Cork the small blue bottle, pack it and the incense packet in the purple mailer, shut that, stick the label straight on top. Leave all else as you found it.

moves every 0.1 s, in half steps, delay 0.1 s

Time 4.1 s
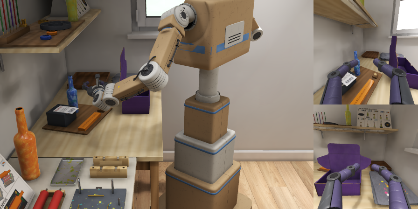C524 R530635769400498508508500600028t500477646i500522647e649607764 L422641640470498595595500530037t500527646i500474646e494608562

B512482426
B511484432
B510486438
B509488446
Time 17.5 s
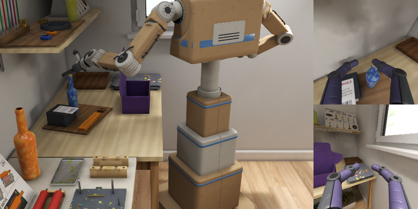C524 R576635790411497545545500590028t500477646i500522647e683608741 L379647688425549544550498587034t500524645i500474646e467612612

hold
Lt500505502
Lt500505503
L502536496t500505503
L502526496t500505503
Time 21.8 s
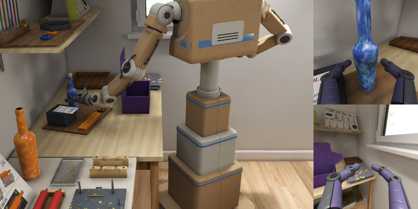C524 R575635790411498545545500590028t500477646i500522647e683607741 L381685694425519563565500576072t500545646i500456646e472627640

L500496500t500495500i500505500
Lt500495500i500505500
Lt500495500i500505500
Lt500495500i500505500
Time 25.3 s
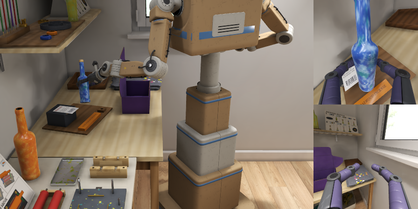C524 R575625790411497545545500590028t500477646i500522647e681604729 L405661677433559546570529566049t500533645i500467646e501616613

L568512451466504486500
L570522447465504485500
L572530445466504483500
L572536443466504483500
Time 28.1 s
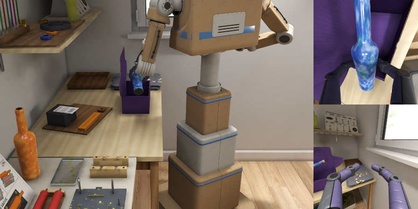C524 R575625790411498545545500589028t500477646i500522647e681604729 L471666716463592506590534528049t500533645i500467646e484623647

L497506551507488512500
L500502523504494505500
L501498504503498500500
hold
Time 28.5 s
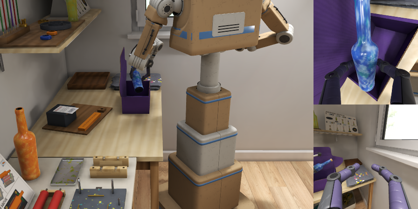C524 R575626790411498545545500590028t500477646i500522647e681604729 L470668729452588506582542538049t500533645i500467646e478620661

hold
hold
hold
hold
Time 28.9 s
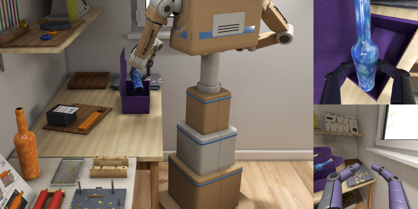C524 R575625790411498545545500590028t500477646i500522647e681604729 L470668729452588507582542538049t500533645i500467646e478621661

L498498497
hold
hold
L500496497
hold
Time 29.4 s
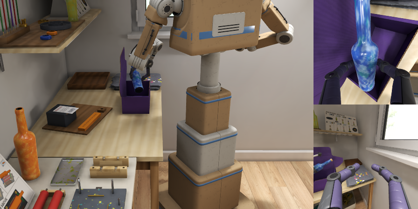C524 R575625790411498545545500590028t500477646i500522647e681604729 L470669729452588507582542538049t500533645i500467646e478620661

L499504496497500500500
L496518495490500497500
L492532493485500497500
L489544493482500497500
L488552492481500495500
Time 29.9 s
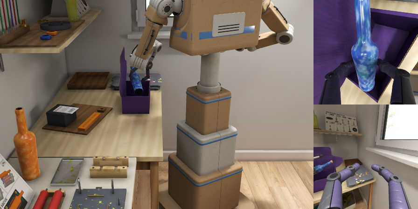C524 R575625790411498545545500590028t500477646i500522647e681604729 L469674728454589499583544535049t500533645i500467646e479621663

L488554492479500493500t500465487i500551474
L488552492479500493500
L488552492478500495500
L491550492481500495500
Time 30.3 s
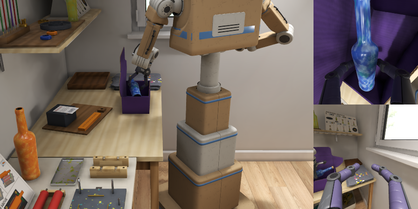C524 R575625790411498545545500589028t500477646i500522647e681604729 L466685726457589487585545529049t500533645i500467646e481620668

L491550492481500495500
L491542492486500496500
L493528495492500496500
L495518494496500498500
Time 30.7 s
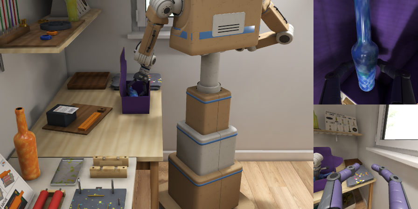C524 R575626790411498545545500589028t500477646i500522647e681604729 L464696725460588474586546523049t500533645i500467646e484618677

L496516495497500500500
L496514495
L496510495499500498500
L496506495t500481495i500529491
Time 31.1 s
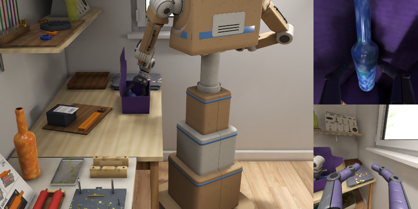C524 R575625790411498545545500590028t500477646i500522647e681604729 L463700724461588472586546522049t500533645i500467646e484617681

Lt500501500i500501500
Lt500502500i500498500
Lt500504500i500496500
Lt500506500i500493500
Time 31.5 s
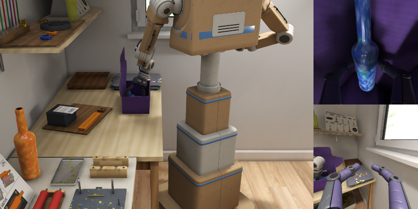C524 R575625790411498545545500590028t500477646i500522647e681604729 L463701724461588471587545521053t500535646i500466647e484617681

Lt500507500i500493500
L500498497t500504500i500495500
Li500498500
hold
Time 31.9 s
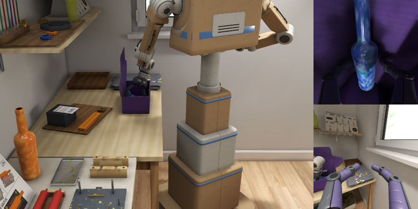C524 R575626790411497545545500590028t500477646i500522647e681604729 L463701724461588472587545521067t500542645i500459647e484617681

hold
L503482500t500500501
L508464504
L511446504504500502500
L512432506514500504500
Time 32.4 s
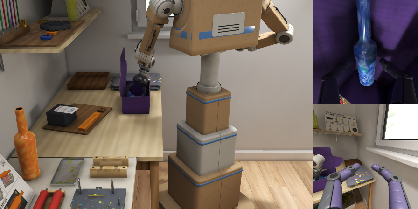C524 R575625790411497545545500590028t500477646i500522647e681604729 L464697725461588472587545521067t500542646i500459647e484617680

L514428504523500507500
L512432503530500509500
L513440497533504507500
L515444490535508505500
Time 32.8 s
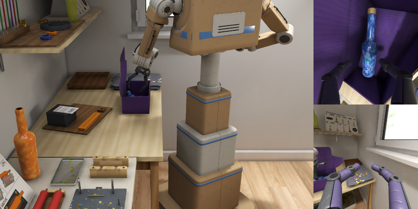C524 R575625790410497545545500590028t500477646i500522647e681604729 L467682727457590489585544529067t500542646i500459647e482620669

L518456478532514502500
L521466468529522498500t500495500i500505500e471492418
L522478460523528494500
L521486455519532492500i500505500
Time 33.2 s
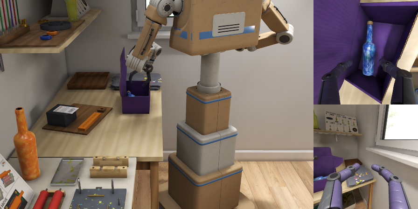C524 R575625790410497545545500590028t500477646i500522647e681604729 L472673722458589517589537526061t500538646i500462647e474619648

L520492451515534490500t500497499i500505499
L519496449513534490500t500490498i500515498
L514498450511528491500t500496499i500506499
L511500450510522490500t500501501i500498501
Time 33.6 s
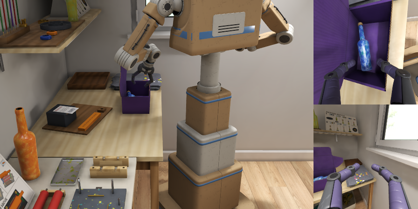C524 R575625790410497545545500590028t500477646i500522647e681604729 L476672712470589535595530507043t500531645i500472645e458607637

L507502448507518489500t500505501e420412492
L500504433507516489500e449424474
L490504408511512488500e468424441
L482502391514508486500
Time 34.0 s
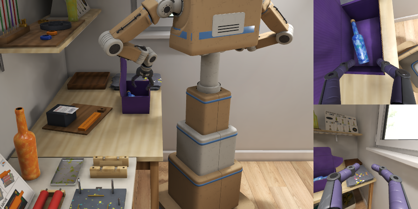C524 R575625790410498545545500590028t500477646i500522647e681604729 L477673701480589542597523498054t500536646i500466647e447594634

L475502385514502486500
L471504390512496486500
L468504395509492485500
L460506399506492485500
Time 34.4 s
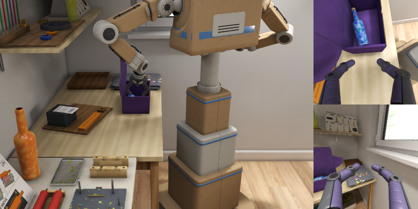C524 R575625790411498545545500590028t500477646i500522647e681604729 L470674675490586550599511500054t500536646i500465647e444574618

L450512405503494485500
L433518426500500487500
L415522455494506489500
L402526489487512493500
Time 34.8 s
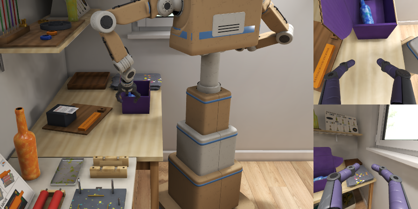C524 R575625790411497545545500590028t500477646i500522647e681604729 L459677660497587550600502502054t500536646i500465647e443566616

L401528520480516498500
L403526542478518502500
L407524554480520503500
L411524558480522503500
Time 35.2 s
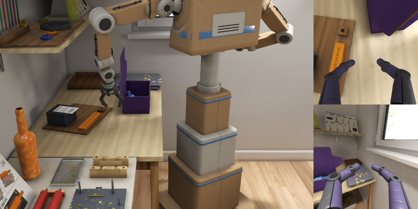C524 R575625790411498545545500590028t500477646i500522647e681604729 L438684665504592539599500490054t500536646i500465647e441565619

L412524560480522503500
L424520553483518504500
L446512538485514504500
L471506521490508503500
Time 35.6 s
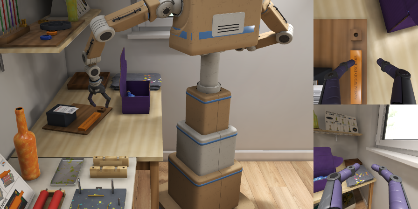C524 R574625790411498545545500590028t500477646i500522647e681604729 L420689676507596527597500476054t500536646i500465647e440576630

L491502507
hold
hold
L502496499
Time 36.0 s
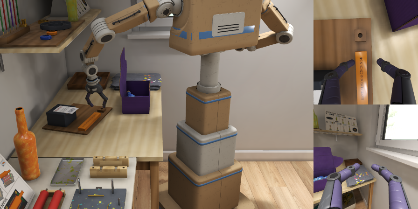C524 R575625790411498545545500590028t500477646i500522647e681604729 L418690678506597524596500474054t500536646i500465647e439579635

hold
hold
L503496500
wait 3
L497508500
L490520497
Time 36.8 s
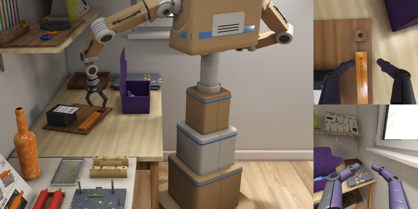C524 R575625790411498545545500590028t500477646i500522647e681604729 L417690678506597524597500474054t500536646i500465647e439580636

L483532498
L482538499
L487538500
L493534498
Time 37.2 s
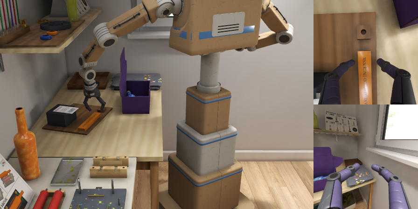C524 R574625790411498545545500590028t500477646i500522647e681604729 L414697678507597524596500474054t500536646i500465647e441586641

L499528498
L502520499
L502510499
L502502499
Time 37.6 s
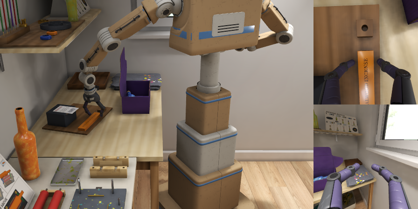C524 R575625790411498545545500590028t500477646i500522647e681604729 L413703678506597524596500474054t500536646i500465647e444593648

hold
Lt500495500i500505500
hold
Lt500495500i500505500
Lt500495500i500506500
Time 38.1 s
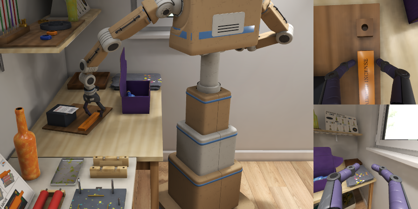C524 R575625790411498545545500590028t500477646i500522647e681604729 L413704678506597524596500474047t500532646i500469647e444593648

Lt500495500i500506500
Lt500495500i500506500
Lt500495500i500506500
Lt500497499i500506498
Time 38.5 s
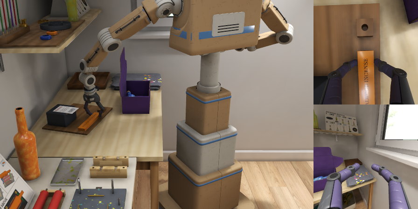C524 R575625790411498545545500590028t500477646i500522647e681604729 L413703678506597524596500474037t500527646i500474647e444593648

Lt500492498i500513496
Lt500487496i500520493
Lt500486495
Lt500485495i500520493
hold
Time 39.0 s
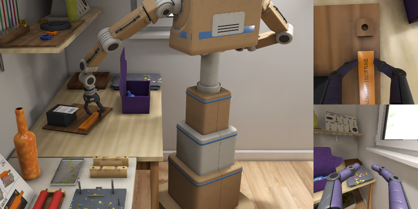C524 R575625790411498545545500590028t500477646i500522647e681604729 L413704678506597523596500474034t500526646i500475646e444593648

hold
R502494499e497500492 L502492499
R502480499e492494481 L502480499e505492503
R503462498e489482473 L502462499e511484507
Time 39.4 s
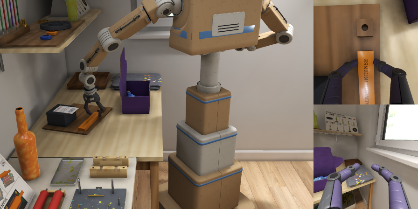C524 R574625790411498545545500590028t500477646i500522647e681604729 L413703678506597523596500474034t500525646i500475646e444592648

R503454498e486474473 L502452499e513476507
R504454499e486472476 L504452499e513474513
R503464500e484480477 L504462499e512480518
R502480499e484494480 L504480499e509492521
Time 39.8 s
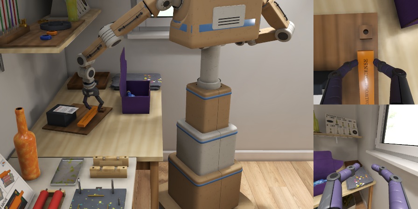C524 R575615790411498545545500589028t500477646i500522647e677598722 L413693678506597524597500474034t500525646i500475646e447587650

Re490504487 L504492499e504500515
R504498499
hold
hold
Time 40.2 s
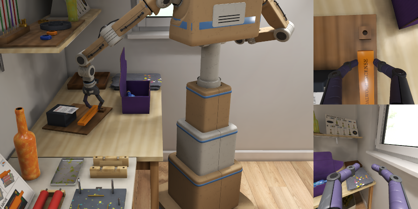C524 R575614790411498545545500590028t500477646i500522647e676598720 L413693678506597524596500474034t500525646i500475646e448587651

L517494489500494500500
L530492476500488500500
L543488455501478502500
L562486443501472502500
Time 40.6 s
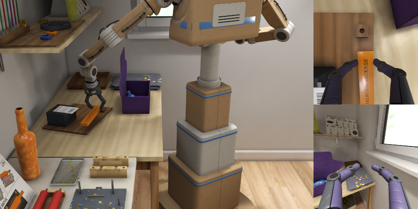C524 R575614790410498545545500590028t500477646i500522647e676598720 L417692675505597524598500480034t500525646i500475646e449587642

L574482436502466503500
L583482434504464502500
L589478439503468500500
L593472444503472500500
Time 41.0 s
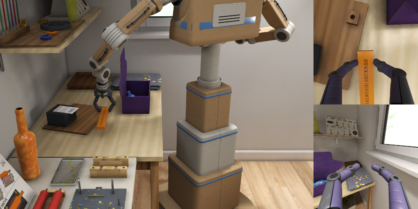C524 R575614790410497545545500590028t500477646i500522647e676598720 L434689660496597525600502507034t500525646i500475646e457579611

L597462461503484500500
L600452481502496499500
L594442509500512500500
L585438530500526500500
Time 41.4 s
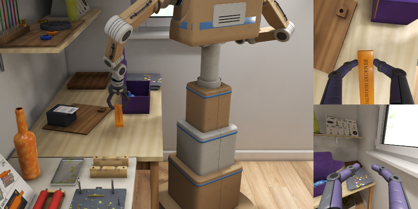C524 R575614790411497545545500590028t500477646i500522647e676598720 L454679656495596526599502511034t500525646i500475646e461569600

L571438544499534498500
L561440551499536498500e462476526
L553442557500538497500
L551444561500538497500
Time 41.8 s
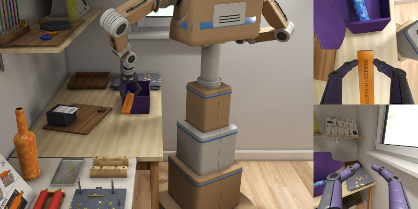C524 R575614790411497545545500589028t500477646i500522647e676598720 L466668664501597526599502489034t500525646i500475646e456565602

L548446567502534499500
L544446578504530499500
L537454588507522499500
L529462597509512498500
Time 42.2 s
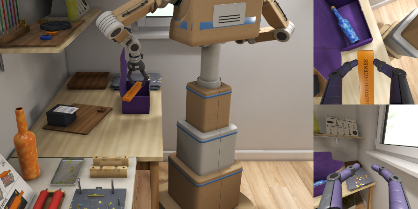C524 R575614790411498545545500589028t500477646i500522647e676598720 L475657680507596527594503466034t500525646i500475646e451568611

L520474602513500497500
L510482605517492496500
L501494604519482495500
L493502603520474497500
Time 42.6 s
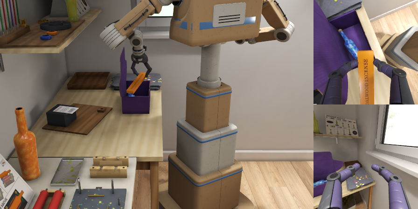C524 R575614790411498545545500589028t500477646i500522647e676598720 L479653704508592539595504470034t500525646i500475646e453587627

L489506598520470497500
L487508592520468497500
L485510594520468497500
L484510592522468498500
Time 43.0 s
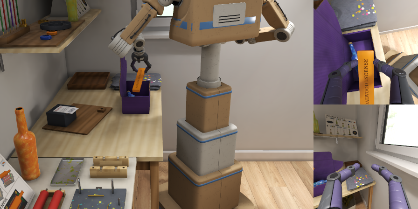C524 R575614790411498545545500589028t500477646i500522647e676598720 L476655726501585552600504493034t500525646i500475646e461598635

L484510592522468498500
L484510589522468498500
L488508571517474499500
L489506547513480500500
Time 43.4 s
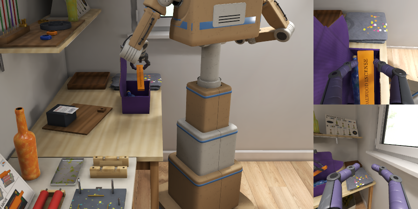C524 R575614790411498545545500589028t500477646i500522647e676598720 L473657744492578562599501512034t500525646i500475646e470605641

L492502522507488499500
hold
L498498497
L499498496501500502500
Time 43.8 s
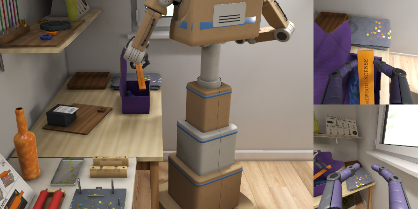C524 R575614790411498545545500590028t500477646i500522647e676598720 L472658749488576564598500519034t500525646i500475646e474608644

hold
hold
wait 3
L500500497
hold
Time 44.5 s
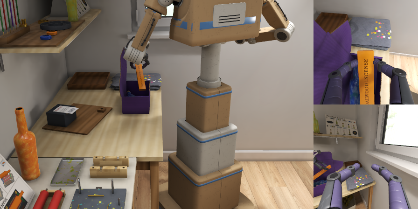C524 R575614790411498545545500590028t500477646i500522647e676598720 L472658748488576564598500519034t500525646i500475646e474608644

hold
hold
L500512497496500498500
L500530497490500497500
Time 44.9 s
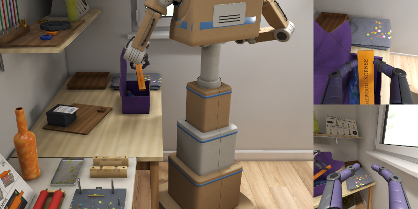C524 R575614790411498545545500590028t500477646i500522647e676598720 L472658748488576564598500519034t500525646i500475646e474608644

L500548500485500497500e502504529
L500558500482500497500e503504536
L502564499480500498500e507504541
L500564497480500498500
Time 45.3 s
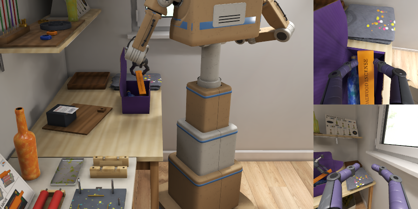C524 R575614790411498545545500589028t500477646i500522647e676598720 L472671748489584554598500519034t500525646i500475646e475609651

L500564497481500495500
L502564499481500495500
L502564499479500496500
L500562497480500498500
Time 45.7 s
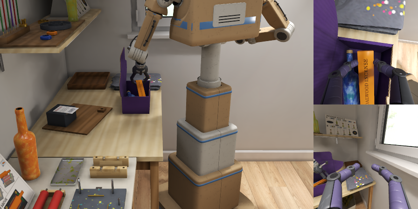C524 R575614790411498545545500589028t500477646i500522647e676598720 L472684748492590543598500519034t500525646i500475646e477609658

L500554497485500497500
L500544497490500497500
L502534499494500499500
L500528497
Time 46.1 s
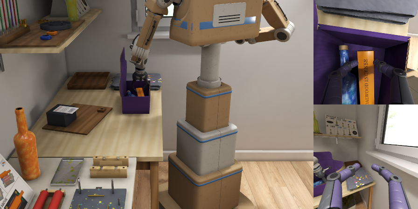C524 R575614790411498545545500589028t500477646i500522647e676598720 L472696748494594534598500519034t500525646i500475646e480609668

L499522498
L499522498
L500522500
L500522497
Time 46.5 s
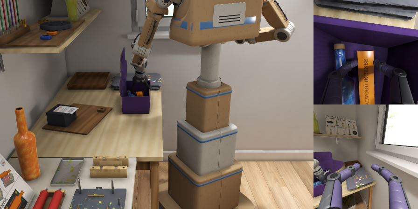C524 R575614790411498545545500589028t500477646i500522647e676598720 L472701748494594533598500519034t500525646i500475646e482608673

L500516497
L500512497t500490497i500515495
Lt500497499i500505499
Lt500501500i500499500
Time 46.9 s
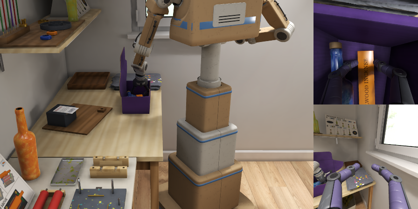C524 R575614790411498545545500590028t500477646i500522647e676598720 L472705748493594533598500519034t500526646i500475646e483607676

Lt500503500i500497500
Lt500503500i500497500
hold
hold
